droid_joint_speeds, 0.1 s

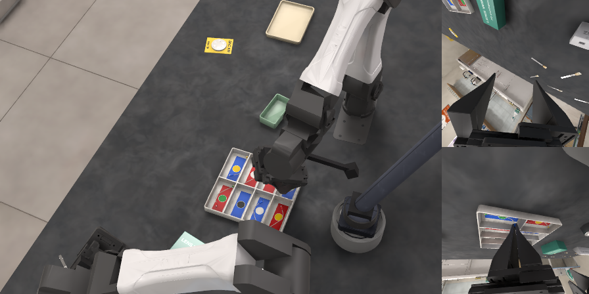R joints 75 -2 129 37 108 48, 155 -36 23, 37 16 -92, -42 91 -1, 3. L joints -12 -2 117 45 47 -20, 368 260 112, 40 -61 -69, 39 79 -48, 75. Camera -13 708 1282, 21 -53 -82, -95 -31 -4

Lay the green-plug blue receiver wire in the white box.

[0.04, 0.00, 0.10, -0.07, 0.00, 0.00, 1.00, 0.00, 0.00, 0.00, 0.00, 0.00, 0.00, 0.00]
